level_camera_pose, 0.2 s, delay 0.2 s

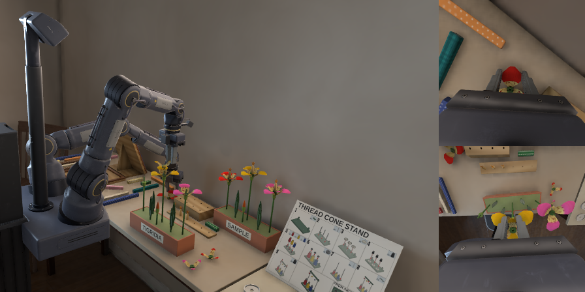R -153 578 1583, 0 100 0, 73 0 -69, 19. L -176 895 1981, 6 98 20, 96 0 -29, 42. Base. Camera 925, 2 30 95, 100 -8 0
R462645646500600500573500431019 L456724745506598520596500471042 B500500500

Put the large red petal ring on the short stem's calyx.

R462646646500600500573500431016 L456724745506598520596500471039
